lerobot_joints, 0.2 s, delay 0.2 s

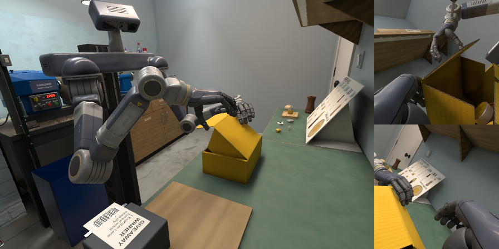R joints 34 55 -38 98 71 -75 -12, 546 -82 213, 22 41 -88, 61 65 46, 71, tips 15 4 125, 21 89 126, 4 89 126, -12 89 122, -27 89 109. L joints 29 33 -18 80 93 -76 -80, 571 117 127, 46 -65 -61, -10 64 -76, 56, tips 14 -11 124, 21 -82 126, 4 -82 125, -13 -82 122, -28 -85 109. Torso joints 531. Base. Camera 764 -605 388, -51 80 -32, 85 52 -6
{"right_j1.pos": 34.3, "right_j2.pos": 55.5, "right_j3.pos": -37.9, "right_j4.pos": 97.8, "right_j5.pos": 71.0, "right_j6.pos": -75.2, "right_j7.pos": -11.7, "right_grip.pos": 74, "right_thumb_x.pos": 14.9, "right_thumb_y.pos": 3.8, "right_thumb_z.pos": 124.5, "right_index_x.pos": 21.0, "right_index_y.pos": 89.5, "right_index_z.pos": 125.6, "right_middle_x.pos": 4.0, "right_middle_y.pos": 89.3, "right_middle_z.pos": 125.6, "right_ring_x.pos": -12.4, "right_ring_y.pos": 89.4, "right_ring_z.pos": 121.9, "right_little_x.pos": -27.0, "right_little_y.pos": 88.6, "right_little_z.pos": 109.3, "left_j1.pos": 29.1, "left_j2.pos": 33.4, "left_j3.pos": -18.3, "left_j4.pos": 80.3, "left_j5.pos": 93.3, "left_j6.pos": -75.8, "left_j7.pos": -80.2, "left_grip.pos": 58, "left_thumb_x.pos": 14.2, "left_thumb_y.pos": -11.0, "left_thumb_z.pos": 124.0, "left_index_x.pos": 20.9, "left_index_y.pos": -82.2, "left_index_z.pos": 125.5, "left_middle_x.pos": 3.9, "left_middle_y.pos": -81.5, "left_middle_z.pos": 125.4, "left_ring_x.pos": -12.6, "left_ring_y.pos": -82.2, "left_ring_z.pos": 121.7, "left_little_x.pos": -27.6, "left_little_y.pos": -84.8, "left_little_z.pos": 108.9, "t1.pos": 530.7, "forward.pos": 0.0, "left.pos": 0.0, "turn_left.pos": 0.0}

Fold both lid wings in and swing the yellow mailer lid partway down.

{"right_j1.pos": 27.1, "right_j2.pos": 67.6, "right_j3.pos": -40.0, "right_j4.pos": 96.0, "right_j5.pos": 66.4, "right_j6.pos": -86.5, "right_j7.pos": 13.4, "right_grip.pos": 73, "right_thumb_x.pos": 15.1, "right_thumb_y.pos": 3.9, "right_thumb_z.pos": 124.6, "right_index_x.pos": 21.0, "right_index_y.pos": 89.6, "right_index_z.pos": 125.5, "right_middle_x.pos": 4.0, "right_middle_y.pos": 89.5, "right_middle_z.pos": 125.6, "right_ring_x.pos": -12.4, "right_ring_y.pos": 89.6, "right_ring_z.pos": 122.0, "right_little_x.pos": -27.7, "right_little_y.pos": 91.1, "right_little_z.pos": 108.4, "left_j1.pos": 29.0, "left_j2.pos": 33.4, "left_j3.pos": -18.3, "left_j4.pos": 80.2, "left_j5.pos": 93.3, "left_j6.pos": -75.8, "left_j7.pos": -80.4, "left_grip.pos": 42, "left_thumb_x.pos": 15.2, "left_thumb_y.pos": -15.0, "left_thumb_z.pos": 125.0, "left_index_x.pos": 21.0, "left_index_y.pos": -77.4, "left_index_z.pos": 125.4, "left_middle_x.pos": 3.9, "left_middle_y.pos": -81.6, "left_middle_z.pos": 125.4, "left_ring_x.pos": -12.6, "left_ring_y.pos": -81.8, "left_ring_z.pos": 121.6, "left_little_x.pos": -28.0, "left_little_y.pos": -84.8, "left_little_z.pos": 109.4, "t1.pos": 530.6, "forward.pos": 0.0, "left.pos": -0.1, "turn_left.pos": 0.0}
